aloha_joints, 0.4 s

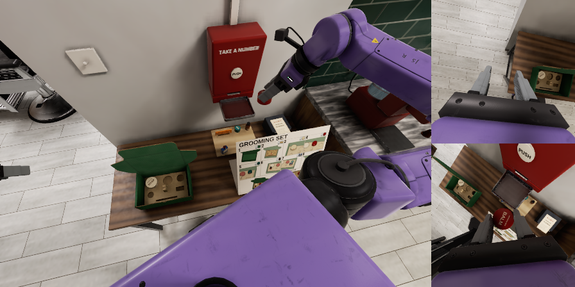R joints 73 119 123 133 92 85 -36, 361 -385 466, 38 26 -89, 47 -88 -5, 44. L joints 139 67 32 99 89 60 -15, 571 385 366, 40 -14 -91, -34 -94 0, 50. Torso joints 830. Base. Head -32 60. Camera 107 -35 830, 43 -27 -86, -53 -85 0
[2.423, 1.165, 0.558, 1.728, 1.552, 1.049, -0.255, 0.53, 1.282, 2.085, 2.151, 2.325, 1.612, 1.484, -0.622, 0.47, 0.830, 0.000, 0.000, 0.000, -0.558, 1.041]

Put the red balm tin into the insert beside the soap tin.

[2.421, 1.165, 0.559, 1.726, 1.554, 1.048, -0.258, 0.53, 1.383, 1.610, 2.168, 2.413, 1.296, 1.693, -0.116, 0.37, 0.831, 0.000, 0.000, 0.000, -0.556, 1.040]
